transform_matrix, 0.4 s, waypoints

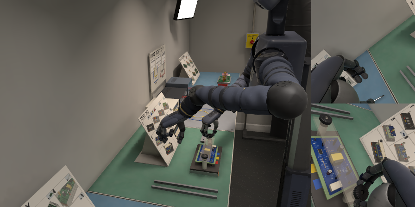R 315 -104 103, -1 1 -100, 80 59 0, 24, tips 13 27 124, 24 65 125, 6 66 125, -10 42 56, -22 42 51. L 409 359 312, 0 0 -100, -100 0 0, 40, tips 15 -19 124, 24 -74 125, 6 -75 125, -10 -40 66, -21 -39 60. Base. Camera 170 1248 822, 30 -88 -36, -95 -30 -5
right matrix: -0.594 0.804 -0.006 0.315 0.804 0.594 0.007 -0.104 0.009 0.000 -1.000 0.103; gripper: 0.024; thumb: 0.013 0.027 0.124; index: 0.024 0.065 0.125; middle: 0.006 0.066 0.125; ring: -0.010 0.042 0.056; little: -0.022 0.042 0.051
left matrix: -0.004 -1.000 0.001 0.409 -1.000 0.004 -0.002 0.359 0.002 -0.001 -1.000 0.312; gripper: 0.040; thumb: 0.015 -0.019 0.124; index: 0.024 -0.074 0.125; middle: 0.006 -0.075 0.125; ring: -0.010 -0.040 0.066; little: -0.021 -0.039 0.060
base: 0.000 0.000 0.000

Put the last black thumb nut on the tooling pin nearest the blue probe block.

right matrix: 0.295 0.956 0.008 0.316 0.956 -0.295 0.006 -0.103 0.008 0.006 -1.000 0.103; gripper: 0.009; thumb: 0.017 0.041 0.120; index: 0.022 0.058 0.124; middle: 0.006 0.059 0.122; ring: -0.010 0.043 0.056; little: -0.021 0.041 0.051
left matrix: -0.004 -1.000 0.002 0.409 -1.000 0.004 -0.001 0.359 0.001 -0.002 -1.000 0.312; index: 0.024 -0.075 0.125
